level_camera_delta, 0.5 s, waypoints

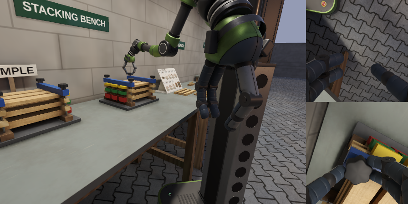R -193 148 1381, 0 100 0, 100 0 -7, 29, tips 0 -24 145, 12 22 146, -12 23 147. L 119 94 260, 0 100 0, 26 0 -96, 37, tips 0 28 145, 12 -26 146, -12 -27 147. Base. Camera 354, 1 28 96, 100 -4 0

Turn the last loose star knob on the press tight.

R500498499500501500507t500496500i500504500m500504500 L500500500500500500501t500500500i500501500m500500500 B500500500
